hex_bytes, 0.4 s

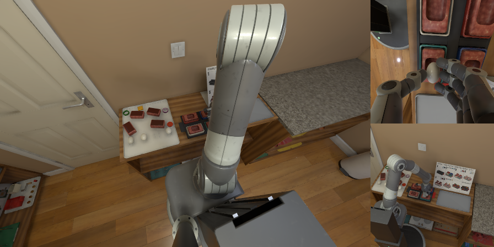R 200 703 489, 0 100 0, -30 0 95, 25, tips 0 -23 175, 30 16 177, 0 25 178, -30 17 176. Base. Camera 790, 0 84 55, 100 0 0

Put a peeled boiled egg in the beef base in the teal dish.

8027FB81B7FE7EF808EF3800800800800800800800800800800800800800800800
